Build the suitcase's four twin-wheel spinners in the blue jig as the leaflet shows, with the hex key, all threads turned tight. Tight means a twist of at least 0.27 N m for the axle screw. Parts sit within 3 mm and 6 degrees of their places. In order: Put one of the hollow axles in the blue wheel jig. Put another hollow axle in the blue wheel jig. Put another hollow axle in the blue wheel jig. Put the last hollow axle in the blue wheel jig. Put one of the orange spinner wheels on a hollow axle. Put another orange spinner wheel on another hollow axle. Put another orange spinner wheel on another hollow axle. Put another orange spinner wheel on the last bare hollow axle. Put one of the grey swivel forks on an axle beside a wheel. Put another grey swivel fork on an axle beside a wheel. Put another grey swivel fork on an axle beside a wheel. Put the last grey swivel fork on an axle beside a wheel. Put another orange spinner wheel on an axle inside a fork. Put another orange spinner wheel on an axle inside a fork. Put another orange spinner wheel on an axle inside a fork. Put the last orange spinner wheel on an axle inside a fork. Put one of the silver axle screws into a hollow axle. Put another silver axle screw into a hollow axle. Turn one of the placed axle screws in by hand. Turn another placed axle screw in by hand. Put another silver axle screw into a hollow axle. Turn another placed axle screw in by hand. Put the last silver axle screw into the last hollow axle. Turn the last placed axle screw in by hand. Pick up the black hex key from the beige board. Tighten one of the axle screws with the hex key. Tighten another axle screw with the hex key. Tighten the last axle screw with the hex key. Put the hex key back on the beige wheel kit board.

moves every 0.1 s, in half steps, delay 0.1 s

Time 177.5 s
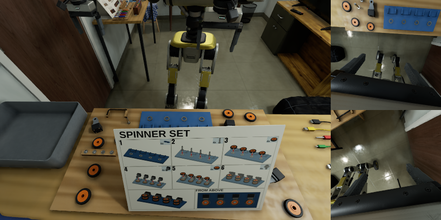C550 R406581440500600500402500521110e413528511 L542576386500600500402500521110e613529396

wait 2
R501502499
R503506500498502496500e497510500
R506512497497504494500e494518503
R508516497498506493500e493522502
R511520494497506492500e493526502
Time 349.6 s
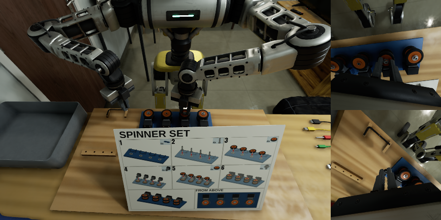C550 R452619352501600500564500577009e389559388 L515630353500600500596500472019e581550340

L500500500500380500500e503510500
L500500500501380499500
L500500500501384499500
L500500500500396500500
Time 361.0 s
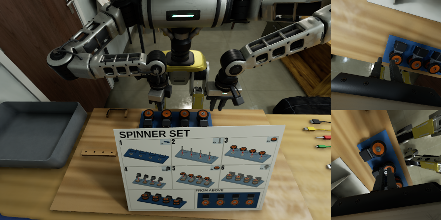C550 R491622353500600499523501597009e419567356 L547620349499600500400499490022e612533355

R508510500501496499500 L544496494501432499500
L530498497500454497500
R500502500 L515498498499474499500
L507500498500490500500
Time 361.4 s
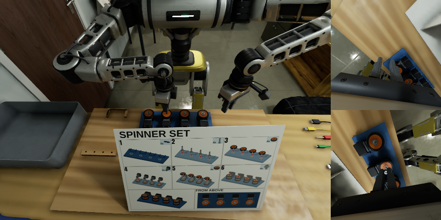C550 R494624353500600500519500598009e422568354 L556619348499600500418499443022e622537363

hold
hold
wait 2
R500502500
R500506500
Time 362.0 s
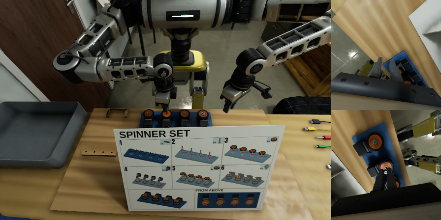C550 R494624353500600500519500598009e422568354 L557619348499600500421499439022e623537364

R500510500
R499510501
R499510501
R500510500
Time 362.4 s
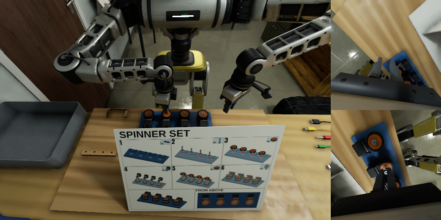C550 R494626353500600500519500598009e422569355 L557619348499600500421499439022e623537364

R499510499
R500510500
R500512500
R500510500
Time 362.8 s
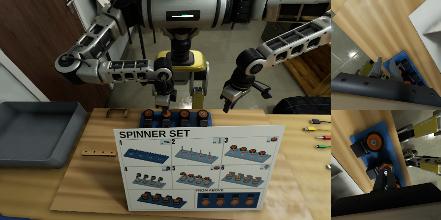C550 R494628353500600500519500598009e422570355 L557619348499600500421499439022e622537364

R500506500
R500500500
hold
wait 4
R500500500499532501500 L500500500500492500500
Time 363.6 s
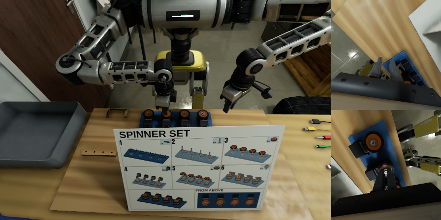C550 R494629353500600500519500598009e422571355 L557619348499600500421499439022e622537364

R500500500499568501500 L500500500500480500500
R500500500500596500500 L500500500500462500500
R500500500500610500500 L500500500501446499500
R500500500500618500500 L500500500501428499500
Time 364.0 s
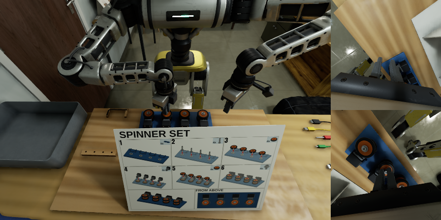C550 R494629353500600500558500582009e422573356 L557619348499600500430499428022e623538364

R501500499500618500500 L500500500501416499500e503498500
R501500499499618501500 L500500500500410500500
R500500500499620501500 L500500500500410500500
R501500501500620500500 L500500500503410500500e500500500
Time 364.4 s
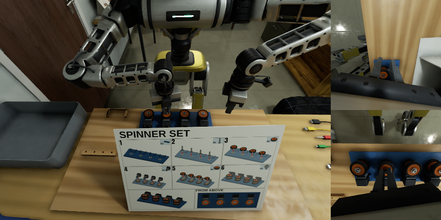C550 R495629353500600500600500509009e423579358 L557619348500600500482500402022e623538364

R501500501500618500500 L500500500503410500500
R503502500503618500500 L499500501501410499500
R501502499503618500500e503516508 L500500503501408499500
R501502499500618500500e500506503 L500500500500408500500
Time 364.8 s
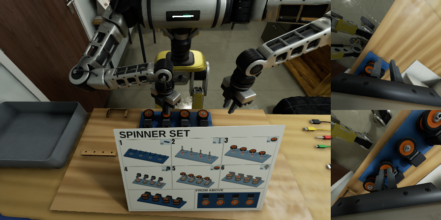C550 R495629353500600501571500429009e424585360 L557619348500600501546501411022e623539364

R500500500500618500500e499506504 L500500500500410500500
R500500500500620500500e499502501 L500500500501410499500
R501500499500620500500 L500500500501410499500
R501500499500618500500e497500500 L500500500501408499500e500498500
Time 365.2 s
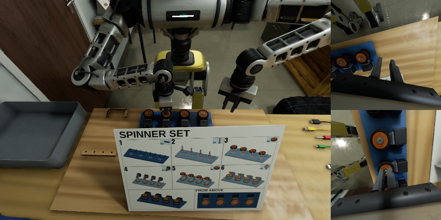C550 R495629353501600500491501400009e424586361 L557619348499600501591501459022e623539364

R499500499501618499500e497500503 L500500500500408500500
R499500499501618499500e494494500 L499500499500410500500
R499500499500620500500e499502501 L499500501501410499500
R500502500500620500500e500496497 L500500500501410499500
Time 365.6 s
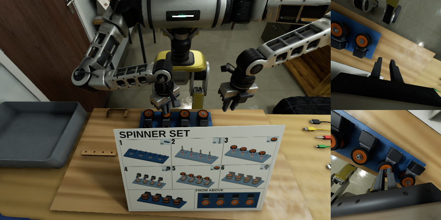C550 R495629353501600500418501442009e423586361 L557619348499600501597501525022e623539364

R500502500500618500500 L500500500500410500500
R500500500501618499500e500498500 L500498500500410500500
R500500500501620499500e499500501 L500500500501410499500
R500502500500620500500e497494497 L500500500501420499500
